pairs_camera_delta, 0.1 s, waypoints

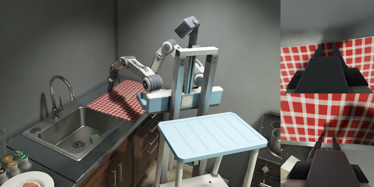R 92 72 1984, -3 89 45, 48 -39 79, 34. L -280 -29 2155, -27 79 55, 47 -39 79, 34. Camera 1886, 3 -89 -45

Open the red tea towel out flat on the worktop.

R: position x=+0 y=+4 z=+2 rotation rx=-0.1 ry=-0.2 rz=-0.2 grip=-8 | L: position x=-1 y=+4 z=+3 rotation rx=+0.0 ry=+0.5 rz=+0.0 grip=-10
